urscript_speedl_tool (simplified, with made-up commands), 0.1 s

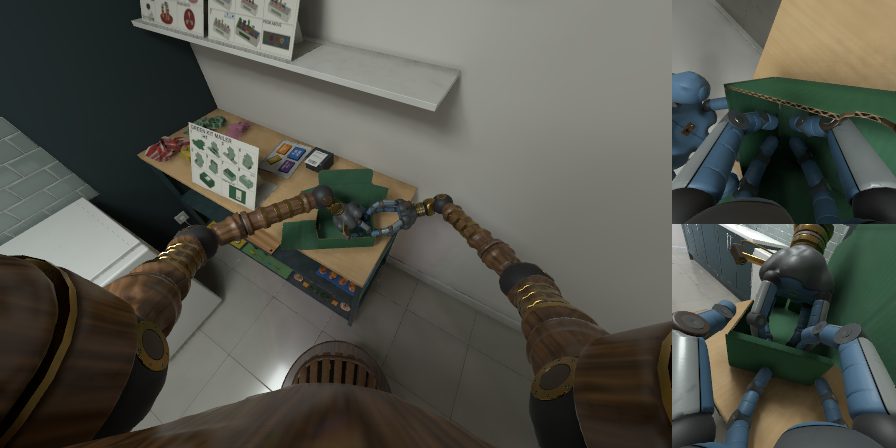R 162 790 560, -94 33 -8, 8 45 89, 164, tips 0 -98 180, 47 0 179, 5 86 182, -44 2 178. L 119 828 549, 59 80 4, -51 41 -75, 29, tips 0 24 178, 25 0 179, 1 -25 179, -25 0 179. Base. Head 5 55. Camera 859, 0 82 57, 100 0 0

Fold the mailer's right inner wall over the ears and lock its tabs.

right: speedl(in_tool([0.000, 0.000, 0.000, 0.00, 0.00, 0.00]), a=5)
right: rq_move(79)
right: set_thumb([0.000, 0.110, 0.010])
right: set_index([0.000, 0.000, 0.000])
right: set_middle([0.000, 0.000, 0.000])
right: set_ring([0.004, -0.011, -0.003])
left: speedl(in_tool([0.000, 0.000, 0.000, 0.00, 0.00, 0.00]), a=5)
left: rq_move(194)
left: set_thumb([0.000, 0.000, 0.000])
left: set_index([0.000, 0.000, 0.000])
left: set_middle([0.000, 0.000, 0.000])
left: set_ring([0.000, 0.000, 0.000])
set_base([0.000, 0.000, 0.00])
set_head([0.00, 0.00])
